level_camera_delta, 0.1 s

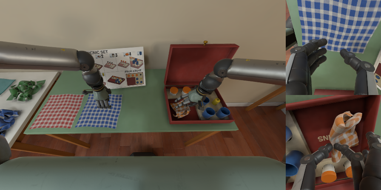R 296 583 335, -11 99 1, -99 -11 6, 0, tips 0 -10 146, 23 78 145, 0 8 147, -23 77 145. L -228 555 336, 0 100 -1, -1 1 100, 30, tips 0 25 145, 23 -22 146, 0 -23 147, -23 -23 147. Base. Head 0 54. Camera 668, 0 81 58, 100 0 0

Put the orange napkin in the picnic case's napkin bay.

R508509502500500502499t500510496i500501500m500486494r500501500 L500500500500500500501t500500500i500500500m500499500r500500500 B500500500
